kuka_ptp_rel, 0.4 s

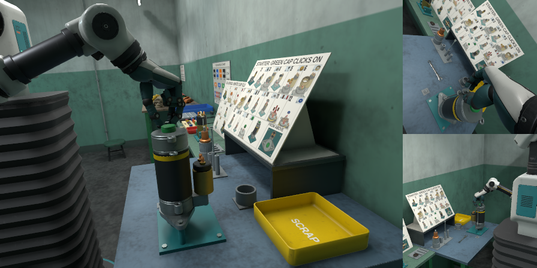R joints 14 51 108 61 -76 -15, 482 -397 254, 7 -5 -100, 87 49 3, 17, tips 15 31 124, 24 64 125, 6 63 125, -10 41 63, -22 40 56. Torso joints 446. Base. Camera 460 -960 361, 17 95 -25, 98 -20 -7

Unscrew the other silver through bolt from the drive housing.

PTP_REL {A1 0.27, A2 -16.80, A3 5.57, A4 -39.65, A5 -11.99, A6 35.96}
GRIP(16.1)
SET_middle({middle_x 0.0, middle_y -2.0, middle_z -0.1})
SET_ring({ring_x 0.1, ring_y -0.2, ring_z 2.2})
SET_little({little_x 0.3, little_y -0.1, little_z 1.7})
